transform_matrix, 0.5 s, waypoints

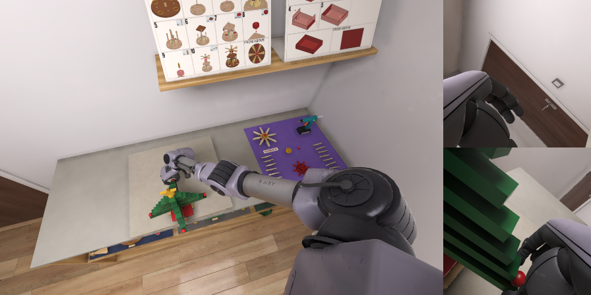R 597 -235 98, 0 0 -100, 67 75 0, 13, tips 15 24 124, 22 60 125, 5 45 64, -12 43 57, -28 40 52. L 477 294 444, 69 8 -72, -73 12 -67, 42, tips 15 -18 124, 23 -76 125, 5 -75 125, -13 -76 122, -34 -76 109. Base. Head -60 58. Camera 194 -60 994, 27 -47 -84, -87 -50 0
right matrix: -0.746 0.666 0.000 0.597 0.666 0.746 0.002 -0.235 0.001 0.001 -1.000 0.098; gripper: 0.013; thumb: 0.015 0.024 0.124; index: 0.022 0.060 0.125; middle: 0.005 0.045 0.064; ring: -0.012 0.043 0.057; little: -0.028 0.040 0.052
left matrix: -0.035 -0.728 0.685 0.477 -0.989 0.124 0.081 0.294 -0.143 -0.675 -0.724 0.444; gripper: 0.042; thumb: 0.015 -0.018 0.124; index: 0.023 -0.076 0.125; middle: 0.005 -0.075 0.125; ring: -0.013 -0.076 0.122; little: -0.034 -0.076 0.109
base: 0.000 0.000 0.000
head: -1.051 1.006

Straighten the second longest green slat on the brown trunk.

right matrix: -0.760 0.650 0.003 0.600 0.650 0.760 0.003 -0.230 -0.001 0.004 -1.000 0.100; gripper: 0.000; thumb: 0.017 0.039 0.121; index: 0.022 0.054 0.123; middle: 0.005 0.045 0.063; ring: -0.012 0.043 0.056; little: -0.028 0.040 0.051
left matrix: -0.035 -0.727 0.685 0.478 -0.989 0.124 0.081 0.295 -0.144 -0.675 -0.724 0.445; index: 0.023 -0.075 0.125; ring: -0.014 -0.076 0.122
